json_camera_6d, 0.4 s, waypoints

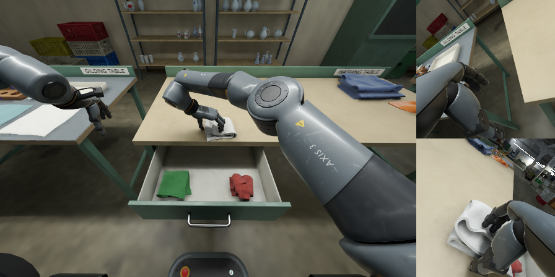R 13 -55 641, 14 63 77, 99 -13 -7, 62, tips 17 7 124, 27 86 125, 6 86 124, -16 86 121. L -374 -56 498, -1 70 71, 37 66 -65, 80, tips 17 2 123, 28 -95 125, 6 -95 125, -17 -95 121. Base. Head 0 45. Camera 1237, 0 -71 -71
{"right": {"position": [0.013, -0.055, 0.641], "rotation": [-0.052, -0.768, 0.639, 0.989, -0.127, -0.072], "gripper": 0.062, "thumb": [0.017, 0.007, 0.124], "index": [0.027, 0.086, 0.125], "middle": [0.006, 0.086, 0.124], "ring": [-0.016, 0.086, 0.121]}, "left": {"position": [-0.374, -0.056, 0.498], "rotation": [0.930, -0.257, 0.262, 0.366, 0.662, -0.654], "gripper": 0.080, "thumb": [0.017, 0.002, 0.123], "index": [0.028, -0.095, 0.125], "middle": [0.006, -0.095, 0.125], "ring": [-0.017, -0.095, 0.121]}, "base": [0.000, 0.000, 0.000], "head": [0.002, 0.787]}

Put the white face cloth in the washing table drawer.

{"right": {"position": [0.019, -0.054, 0.644], "rotation": [-0.052, -0.768, 0.639, 0.988, -0.133, -0.079], "gripper": 0.048, "thumb": [0.017, 0.014, 0.124], "index": [0.027, 0.077, 0.125], "middle": [0.006, 0.077, 0.125], "ring": [-0.016, 0.078, 0.121]}, "left": {"position": [-0.373, -0.056, 0.499], "rotation": [0.929, -0.260, 0.263, 0.370, 0.660, -0.654], "gripper": 0.080, "thumb": [0.017, 0.001, 0.123], "index": [0.028, -0.095, 0.125], "middle": [0.006, -0.095, 0.125], "ring": [-0.017, -0.096, 0.121]}, "base": [0.000, 0.000, 0.000], "head": [0.002, 0.786]}
